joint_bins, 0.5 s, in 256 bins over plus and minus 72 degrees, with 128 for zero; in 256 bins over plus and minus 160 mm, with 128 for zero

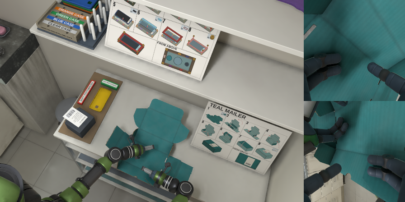R joints 3 -5 83 86 -86 66, 452 -37 51, 22 69 -69, 8 -72 -69, 43, tips 0 -31 129, 12 30 130, -12 29 130. L joints -15 -2 83 68 -32 88, 563 19 23, 49 -25 -84, 43 -76 48, 44, tips 0 31 130, 12 -30 131, -12 -29 131. Torso joints 721. Base. Camera 100 -142 1407, 48 15 -87, 39 -92 5

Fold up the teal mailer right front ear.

143 137 129 124 117 147 87 128 128 128 128 128 128 128 129 129 128 128 128 128 128 128 95 128 128 128 128 128 128 128 128 128 128 128 128 128
